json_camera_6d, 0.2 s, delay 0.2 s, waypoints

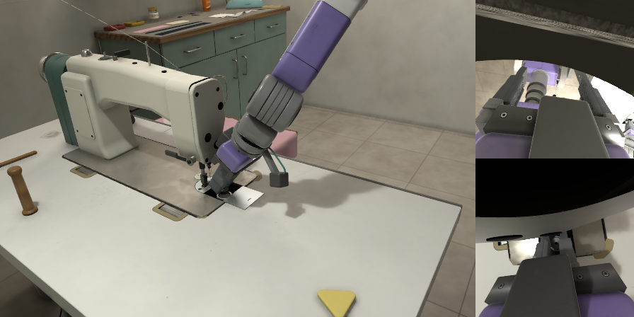R -33 46 745, -40 59 70, 61 -40 69, 19. L 180 150 10, 6 88 46, -79 -24 56, 94. Camera 403, -6 -88 -46
{"right": {"position": [-0.033, 0.046, 0.745], "rotation": [-0.686, -0.701, 0.195, 0.605, -0.401, 0.687], "gripper": 0.019}, "left": {"position": [0.180, 0.150, 0.010], "rotation": [-0.609, 0.402, -0.684, -0.791, -0.239, 0.563], "gripper": 0.094}}

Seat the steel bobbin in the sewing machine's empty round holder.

{"right": {"position": [-0.036, 0.054, 0.752], "rotation": [-0.691, -0.699, 0.185, 0.596, -0.405, 0.693], "gripper": 0.015}, "left": {"position": [0.180, 0.150, 0.010], "rotation": [-0.608, 0.402, -0.684, -0.791, -0.239, 0.563], "gripper": 0.094}}
